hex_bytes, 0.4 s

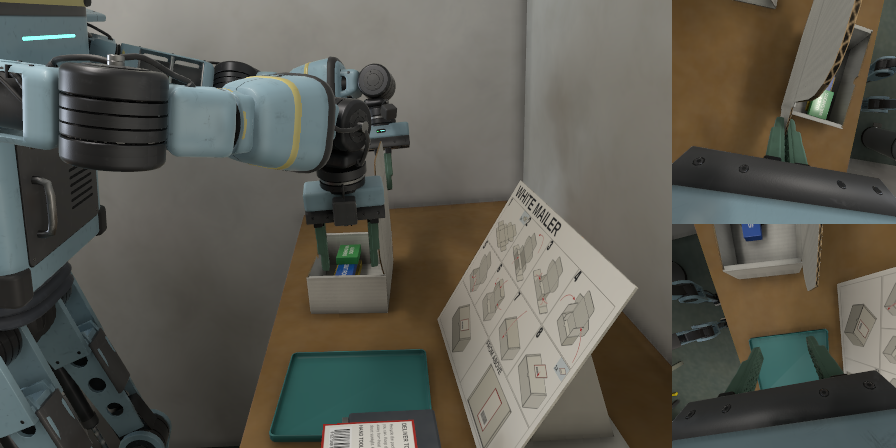R -9 337 793, 0 99 12, 100 0 0, 61. L 74 328 1143, 1 94 -35, -100 3 6, 2. Base. Camera 497, -3 33 94, 100 9 0

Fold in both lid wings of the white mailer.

7C88FB7247C0AEF7F47D38B085F83F834804774F91800800800
